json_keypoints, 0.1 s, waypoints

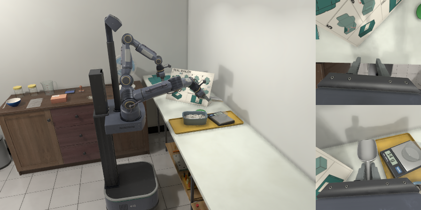R 708 -4 113, 69 -5 -72, -9 -100 -1, 16. L 389 280 182, 17 0 -98, 0 -100 0, 46. Base. Camera 47 -1743 935, 12 90 -43, 99 -16 -4
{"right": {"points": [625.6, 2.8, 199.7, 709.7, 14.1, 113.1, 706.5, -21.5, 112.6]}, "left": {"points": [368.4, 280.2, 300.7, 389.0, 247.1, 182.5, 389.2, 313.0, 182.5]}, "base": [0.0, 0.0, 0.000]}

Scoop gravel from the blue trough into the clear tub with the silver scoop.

{"right": {"points": [519.0, -47.3, 266.8, 580.0, -44.1, 163.0, 577.2, -63.9, 162.7]}, "left": {"points": [368.6, 280.3, 300.5, 389.3, 247.3, 182.3, 389.5, 313.3, 182.4]}, "base": [-0.3, -0.3, 0.000]}
